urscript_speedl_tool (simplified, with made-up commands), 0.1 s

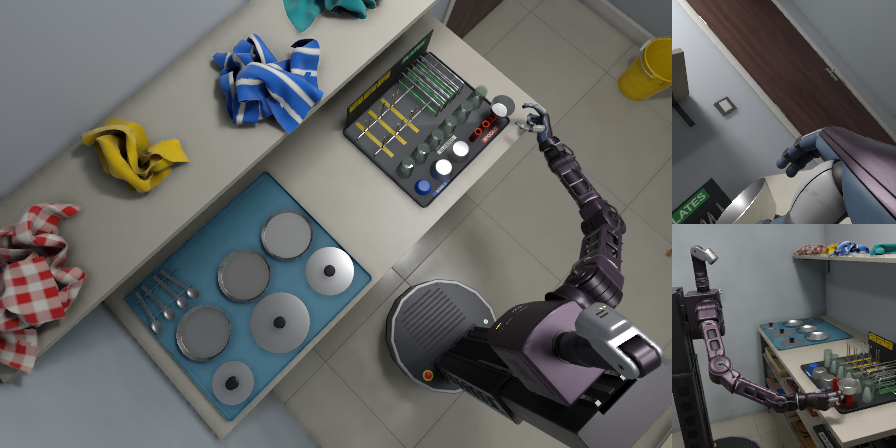R 623 1193 630, -90 3 43, 42 -14 89, 50, tips 12 8 104, 20 70 105, 5 71 105, -8 33 55, -18 32 50. Base. Camera 1290, 0 98 21, 100 0 0

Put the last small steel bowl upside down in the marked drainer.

speedl(in_tool([-0.003, 0.003, -0.004, 0.03, 0.06, 0.00]), a=5)
rq_move(96)
set_thumb([0.000, 0.000, 0.000])
set_index([0.000, 0.000, 0.000])
set_middle([0.000, 0.000, 0.000])
set_ring([0.000, 0.000, 0.000])
set_little([0.000, 0.000, 0.000])
set_base([0.000, 0.000, 0.00])
